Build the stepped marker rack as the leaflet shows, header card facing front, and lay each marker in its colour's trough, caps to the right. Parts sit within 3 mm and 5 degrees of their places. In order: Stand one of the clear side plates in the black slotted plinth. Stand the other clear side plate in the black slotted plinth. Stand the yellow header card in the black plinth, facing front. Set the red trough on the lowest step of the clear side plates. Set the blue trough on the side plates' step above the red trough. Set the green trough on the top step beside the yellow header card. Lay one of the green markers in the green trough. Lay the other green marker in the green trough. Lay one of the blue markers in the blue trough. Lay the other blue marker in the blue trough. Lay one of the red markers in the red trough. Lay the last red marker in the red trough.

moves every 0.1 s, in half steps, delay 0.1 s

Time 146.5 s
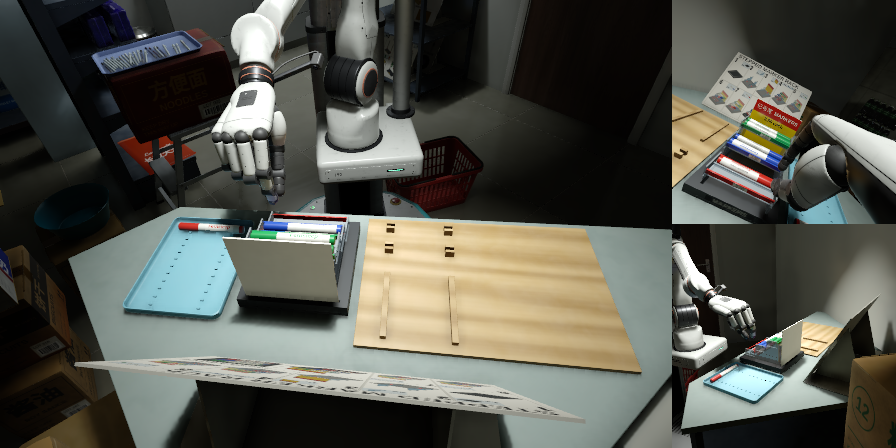C543 R459617402510593466481468407004t521548676i522585678m509562605r486557593l470556585e513534535

R388514506536494491500
R390524506540496487500
R400530506539496485500
R412530503535496485500
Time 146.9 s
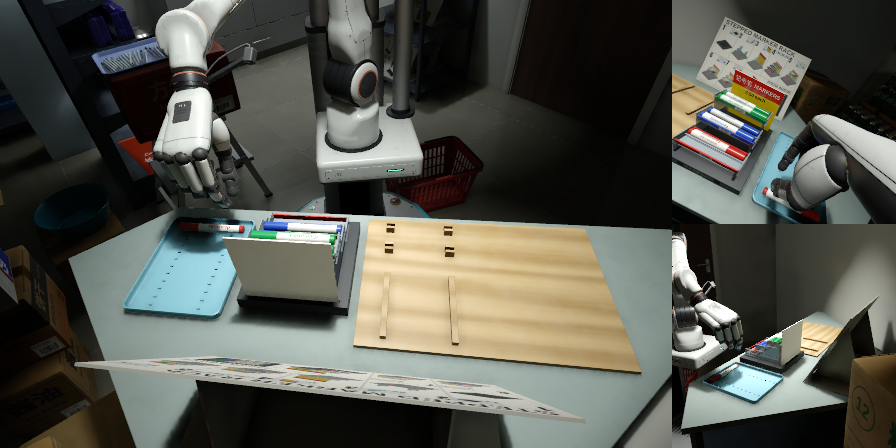C543 R436621405520598492483496402004t521548676i522585678m509562605r486557593l470556585e498532515

R430528503530498487500
R462516503
R490504502504500500500
hold
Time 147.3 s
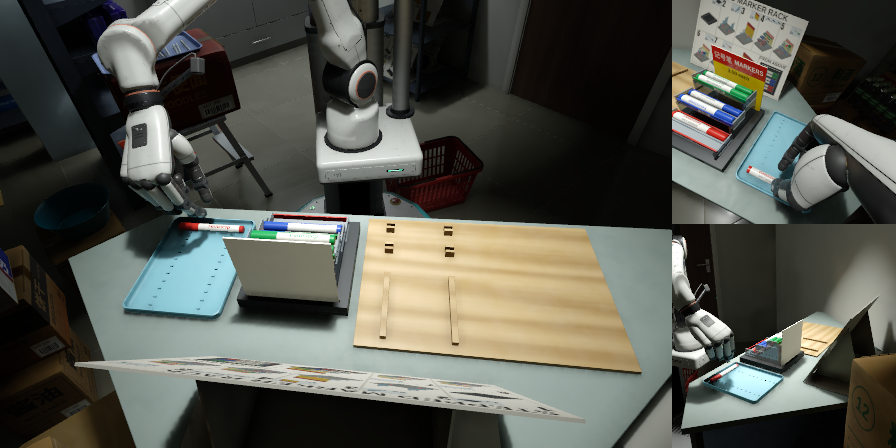C543 R424626407529595509485514402004t521548676i522585678m509562605r486557593l470556585e481536500

hold
hold
hold
R502496500
R504496500
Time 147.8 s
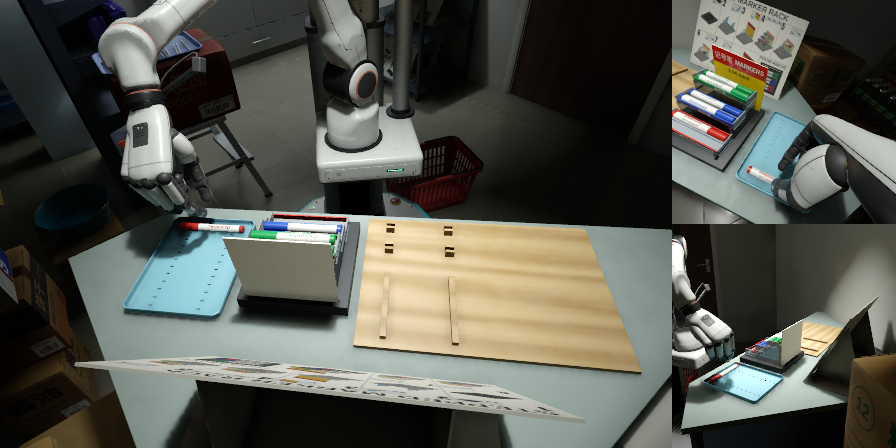C543 R424626407528596509485514402004t521548676i522585678m509562605r486557593l470556585e481536501

hold
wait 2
Rt500497501i499504501
Rt500483503i499521503
Rt500462504i498539503
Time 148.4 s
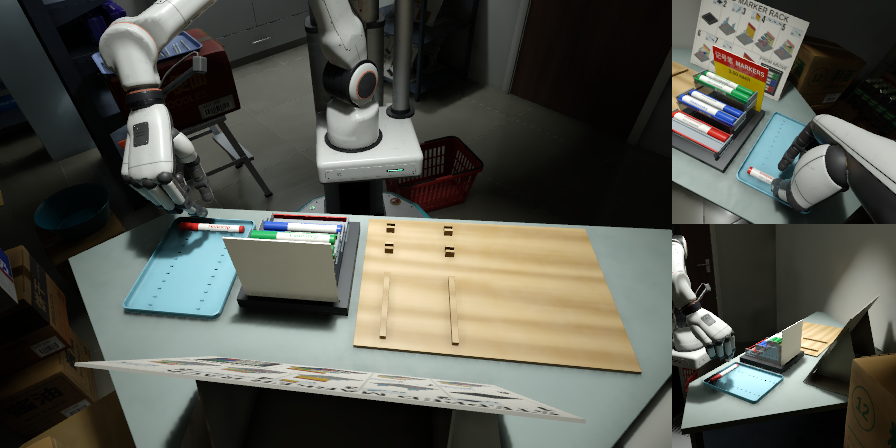C543 R425626406528596509485514402005t521548677i522586678m509562605r486557593l470556585e481536501

Rt501451500i498554498
Rt501454496i501542495
Rt500471495i501524495
hold
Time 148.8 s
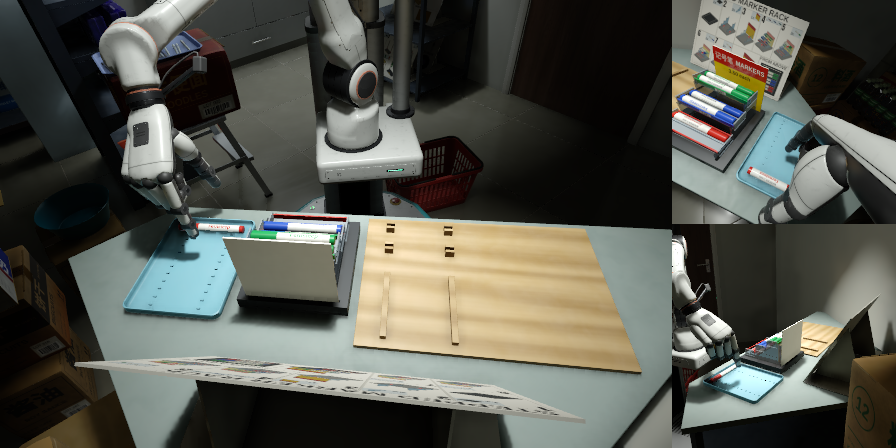C543 R425626406528596509485514402081t522499679i520640678m509562605r486557593l470556585e481536501

hold
R500500500t500501500
R500510500t500511502i500495502
R502520502t500516502i500489502
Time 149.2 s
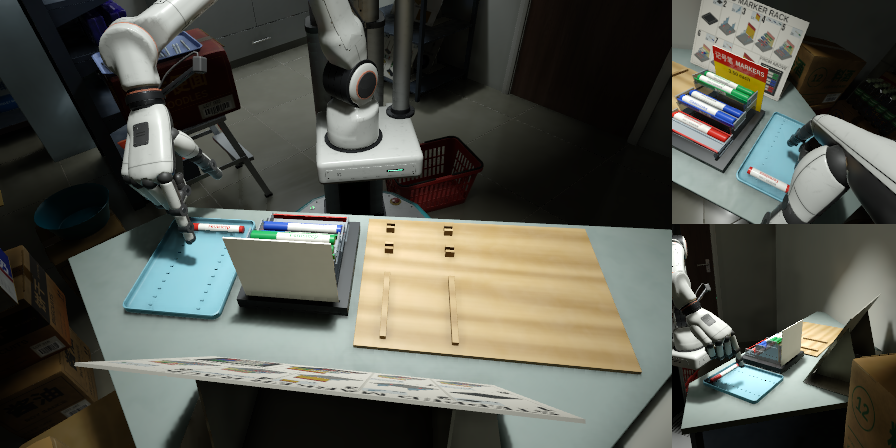C543 R425626406528596509485514402099t521485675i521648676m509562605r486557593l470556585e481536501

R502526502t500515501
R502526502t500510500i500489500
R500526502t500509500i500489500
R500522502t500511500i500489500
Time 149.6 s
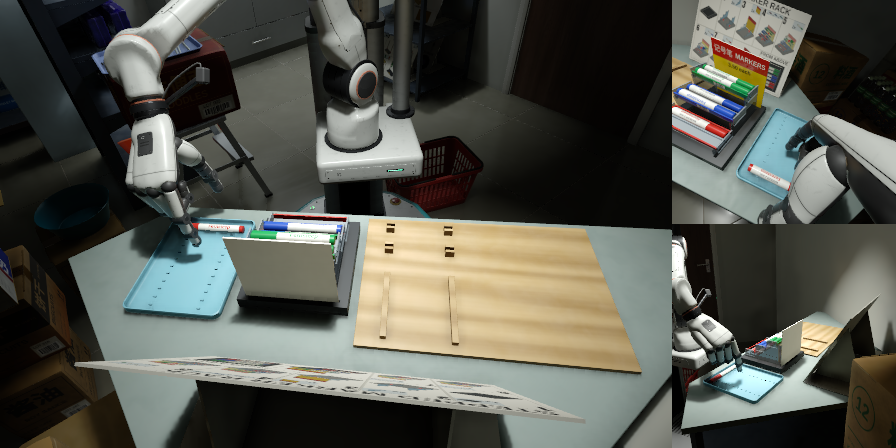C543 R425632406528596509485514402073t521504677i521634678m509562605r486557593l470556585e480537499

R502512502t500511500i500489500
R502502500t500509500i500489500
Rt500508499i500489500
Rt500508495i500489494
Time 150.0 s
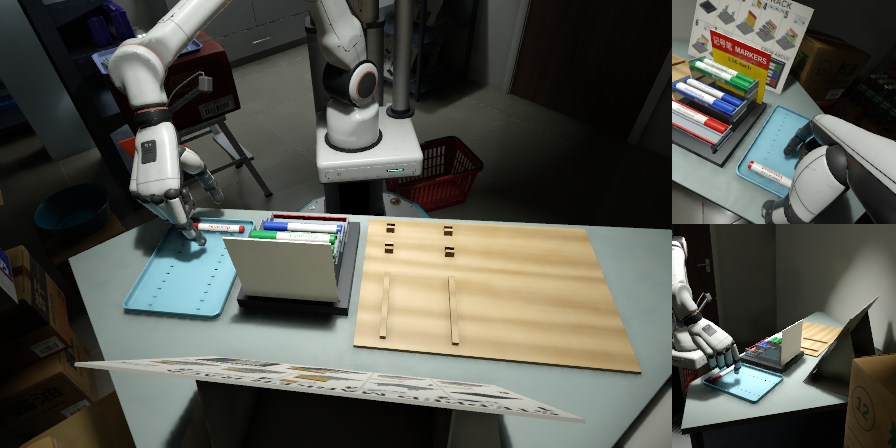C543 R425635406528596509485514402053t521516677i521619678m509562605r486557593l470556585e480537499

Rt500509489i500489487
Rt501509482i502488479
Rt500506487i502490484
Rt501503491i502490491
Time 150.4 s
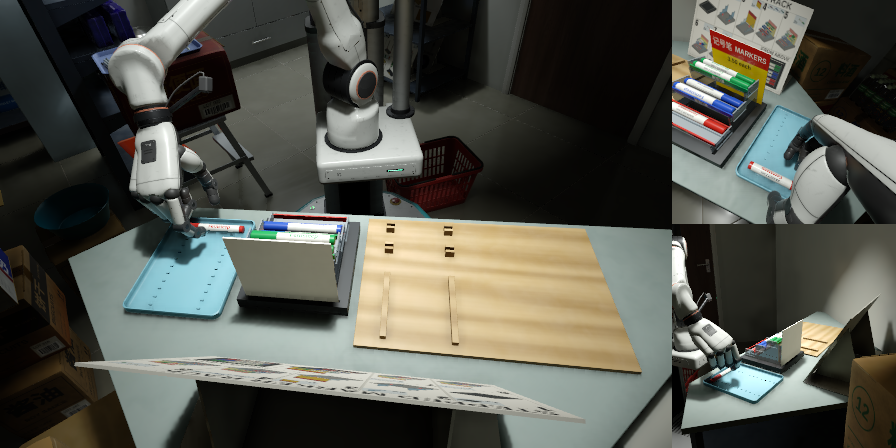C543 R425635406528596509485514402035t522527666i522604665m509562605r486557593l470556585e480537499

Rt501507494i501490498
Rt502512495i501495500
Ri501495500
Rt501507499
